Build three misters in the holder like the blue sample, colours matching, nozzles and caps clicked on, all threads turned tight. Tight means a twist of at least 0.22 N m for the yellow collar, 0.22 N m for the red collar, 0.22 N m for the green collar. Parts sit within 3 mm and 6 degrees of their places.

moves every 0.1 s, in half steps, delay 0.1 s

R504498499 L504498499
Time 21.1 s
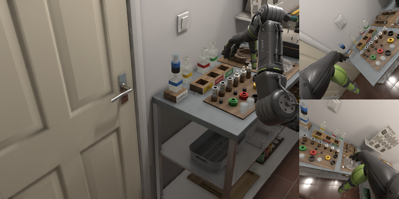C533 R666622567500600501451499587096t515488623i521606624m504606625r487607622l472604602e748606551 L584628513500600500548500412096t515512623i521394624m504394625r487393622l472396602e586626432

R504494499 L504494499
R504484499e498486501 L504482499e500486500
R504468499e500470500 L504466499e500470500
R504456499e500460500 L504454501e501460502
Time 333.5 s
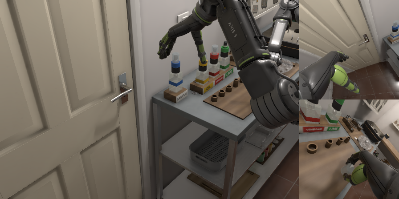C533 R625692573500600500528500596027t515527624i524568625m506568625r490540561l479539555e657607599 L525596461500600500586500449096t515512623i521394624m504394625r487393622l472396602e568594391

R469440576503490503500t502520494m500490496r500501497l500500498e562466509
R469440576503490503500i498489497r500501497l500501498e560476509
R469440576504490505500t502522493e556498510
R469440576504488505500t502524492i499488496m500489496r500501498l500501499e549504509
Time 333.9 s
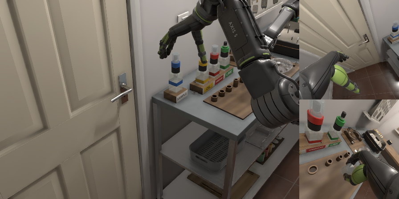C533 R618679589497600502521498598027t515527624i523568625m506568625r490541558l479540552e670600600 L525596461500600500586500449096t515512623i521394624m504394625r487393622l472396602e568594391

R469440576505488503500t503525491i499487496l500501499
R468440574505490503500m500488495r499501499
R468440574504490505500r499502499
R468440574504490505500e518506502
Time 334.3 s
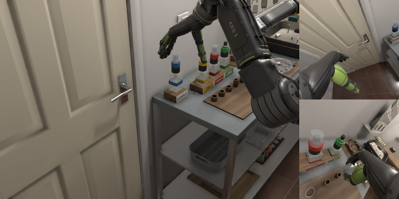C533 R610666606495600505513496599026t515527624i524568625m506568625r490542556l478541551e679599602 L525596461500600500586500449096t515512623i521394624m504394625r487393622l472396602e568594391

R470440574506490504500e510508503
R471444571505490503500e502498499
R477454556503492503500e497492497
R485468537503494503500
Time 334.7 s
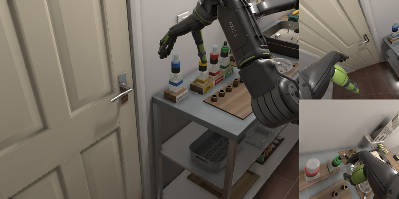C533 R603654622493599507506494600026t516527624i524568625m506568624r490543556l478541551e682599602 L525596461500600500586500449096t515512623i521394624m504394625r487393622l472396602e568594391

R493482517
hold
hold
hold
hold
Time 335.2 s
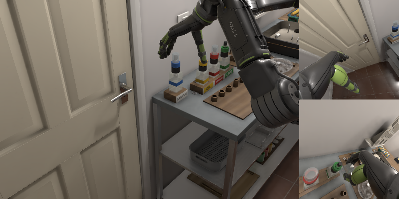C533 R601651626491599508504493600026t516527624i524568625m506568624r490543556l478541551e682598602 L525596461500600500586500449096t515512623i521394624m504394625r487393622l472396602e568594391

R489498510503500503500
R475498521506500504500
R474502524
R479508520501500502500
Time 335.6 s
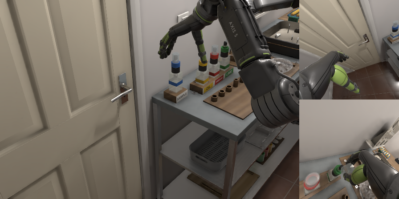C533 R598651629490599510504490599026t516527624i524568625m506568624r490543556l478541551e680599601 L525596461500600500586500449096t515512623i521394624m504394625r487393622l472396602e568594391

R491514510
R499520503
R504524499
R504522499
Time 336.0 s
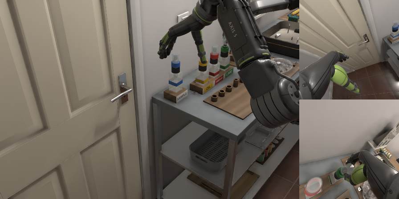C533 R595655631489599510504491599026t516527624i524568625m506568624r490543556l478541551e677600602 L525596461500600500586500449096t515512623i521394624m504394625r487393622l472396602e568594391

R502516499
R502508499
R500502500
R500500500
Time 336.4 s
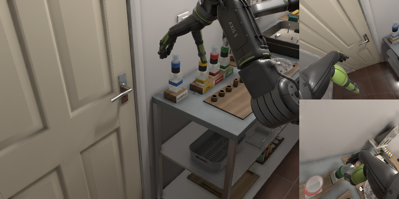C533 R595658631489599510504491599026t516527624i524568625m506568624r490543556l478541551e677601602 L525596461500600500586500449096t515512623i521394624m504394625r487393622l472396602e568594391

R499500503499500498500
R499500503496500495500
R498502501493500492500
R499502503490500491500
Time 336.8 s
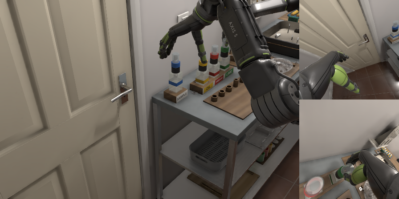C533 R594659632492599508504492600026t516527624i524568625m506568624r490543556l478541551e675601602 L525596461500600500586500449096t515512623i521394624m504394625r487393622l472396602e568594391

R501500502490500491500
R500498500494500494500
hold
hold
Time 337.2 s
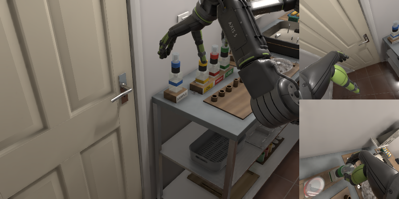C533 R594660632498600502504498600026t516527624i524568625m506568624r490543556l478541551e672601601 L525596461500600499586500449096t515512623i521394624m504394625r487393622l472396602e568594391

hold
R502504499
R502510499
R504514499
R504518499
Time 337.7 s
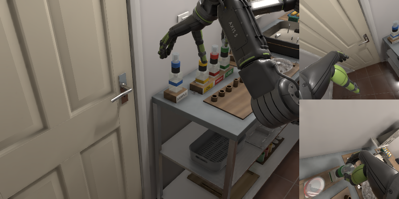C533 R594660632497600502504498600026t516527624i524568625m506568624r490543556l478541551e672601601 L525596461500600500586500449096t515512623i521394624m504394625r487393622l472396602e568594391

R504518499t501525492i497486496m500489497
R502518499
hold
hold
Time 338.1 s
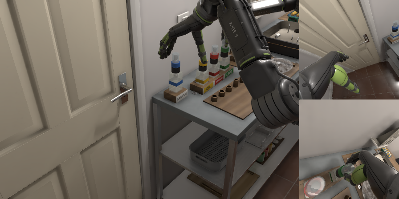C533 R594660632497600503504497600026t515527623i523568625m506568624r490543556l478541551e672602601 L525596460500600500586500449096t515512623i521394624m504394625r487393622l472396602e568594392

R504510501
R504502501
R504494499
R504488499
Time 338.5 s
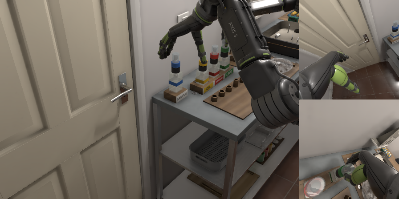C533 R594660632497600503504498600026t515527624i523568625m506568625r490543556l478541551e671602601 L525596461500600500586500449096t515512623i521394624m504394625r487393622l472396602e568594392

R504488499
hold
hold
hold
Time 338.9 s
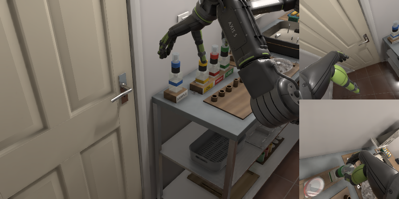C533 R594659632498600502504498600027t514527624i523568625m506568625r490543556l478541551e672601601 L525596461500600499586500449096t515512623i521394624m504394625r487393622l472396602e568594391

R502496499
hold
hold
hold
R502500499
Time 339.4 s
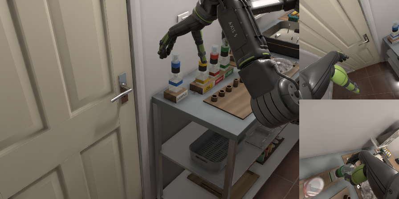C533 R594659632498600502504498600027t514527624i523568625m506568625r490543556l478541551e672601601 L525596461500600500586500449096t515512623i521394624m504394625r487393622l472396602e568594391

R502504499
R502504499
R501502497t502519494i499489497m500491496
Rt501507499i500496499m500497499
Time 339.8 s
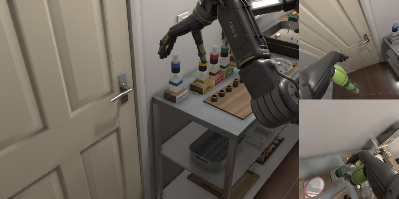C533 R594660632498600502504498600027t514527624i523568625m506568625r490543556l478541551e672601601 L525596461500600500586500449096t515512623i521394624m504394625r487393622l472396602e568594391

Rt500499500i500501500m500501500
Rt500497500i500503500m500503500
Rt500496500i499505500m500505500
Rt500496500
hold
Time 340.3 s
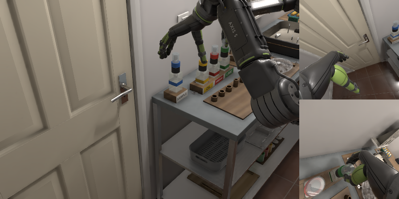C533 R594660632498600502504498600033t515524624i523572625m506571625r490543556l478541551e672602601 L525596461500600500586500449096t515512623i521394624m504394625r487393622l472396602e568594391

Rt500497500i501500500r500498504l500500503
R504494499t500496500i501502500m500503500r500499503l500499503
R504472499r500498507l501498506
R505450496t500494500i500506500m500506500r500500504l501499503e500476494
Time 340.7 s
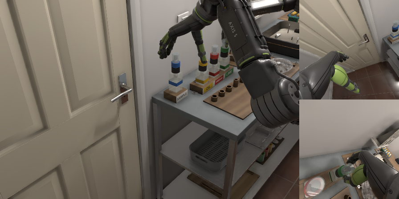C533 R594660632498600502504498600040t515520624i523574625m506574625r490542559l478541553e672601601 L525596461500600500586500449096t515512623i521394624m504394625r487393622l472396602e568594391

R514440474t501486500i500514500m500514500r500500504l500500503
R524444447r500500502l500500502
R536458426r500500502
R543472414r500500502
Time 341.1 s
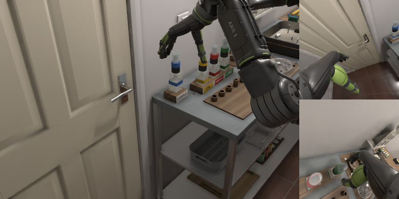C533 R597649626497600503504498600064t515508624i523586625m506587625r490541563l478540557e675596600 L525596461500600499586500449096t515512623i521394624m504394625r487393622l472396602e568594391

R546478411497500499500l501500501
R541480414r500499501
R534486432
R524490452r500499501l500499501
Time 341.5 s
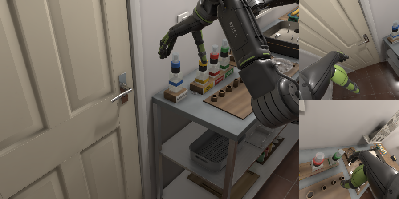C533 R606643608497600502504498600070t515504624i523589625m506589625r490541565l479540559e682594600 L525596461500600500586500449096t515512623i521394624m504394625r487393622l472396602e568594391

R513494477
hold
hold
hold
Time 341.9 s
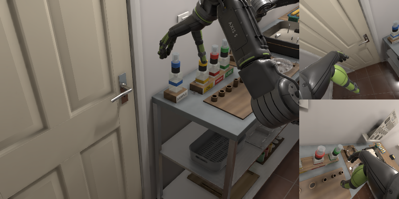C533 R609642601497600502504498600070t515504624i523589625m506589625r490540566l478539560e683593600 L525596461500600500586500449096t515512623i521394624m504394625r487393622l472396602e568594391

hold
hold
hold
hold
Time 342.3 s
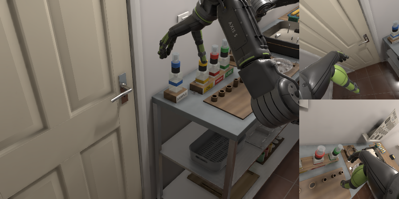C533 R609642601498600502504498600070t515504624i523589625m506589625r490540566l478539560e683593600 L525596461500600500586500449096t515512623i521394624m504394625r487393622l472396602e568594391

hold
hold
hold
hold
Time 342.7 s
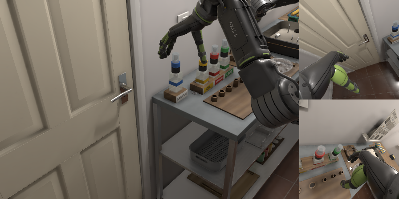C533 R609642601498600502504498600070t515504624i523589625m506589625r490540566l478539560e683593600 L525596461500600500586500449096t515512623i521394624m504394625r487393622l472396602e568594391

done
